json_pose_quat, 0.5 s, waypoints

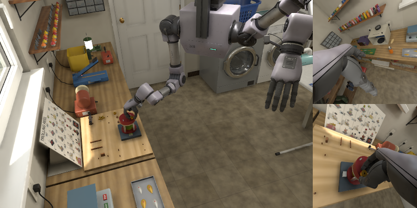R 396 -329 154, -1 1 -100, 23 -97 -1, 19, tips 15 28 124, 22 62 125, 5 62 125, -12 43 56, -28 40 51. L 592 425 635, 0 0 -100, -100 0 0, 96, tips 15 12 123, 26 -105 124, 5 -106 125, -16 -106 122, -40 -102 103. Base. Camera 1357 447 1127, -69 -42 -59, -48 88 -7
{"right": {"position": [0.396, -0.329, 0.154], "rotation": [0.003, -0.993, -0.116, 0.004], "gripper": 0.019, "thumb": [0.015, 0.028, 0.124], "index": [0.022, 0.062, 0.125], "middle": [0.005, 0.062, 0.125], "ring": [-0.012, 0.043, 0.056], "little": [-0.028, 0.040, 0.051]}, "left": {"position": [0.592, 0.425, 0.635], "rotation": [0.000, -0.707, 0.707, 0.000], "gripper": 0.096, "thumb": [0.015, 0.012, 0.123], "index": [0.026, -0.105, 0.124], "middle": [0.005, -0.106, 0.125], "ring": [-0.016, -0.106, 0.122], "little": [-0.040, -0.102, 0.103]}, "base": [0.000, 0.000, 0.000]}

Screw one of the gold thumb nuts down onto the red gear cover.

{"right": {"position": [0.394, -0.328, 0.154], "rotation": [0.000, -0.776, -0.631, 0.000], "gripper": 0.030, "thumb": [0.015, 0.024, 0.124], "index": [0.023, 0.071, 0.125], "middle": [0.005, 0.070, 0.125], "ring": [-0.012, 0.041, 0.065], "little": [-0.028, 0.038, 0.058]}}
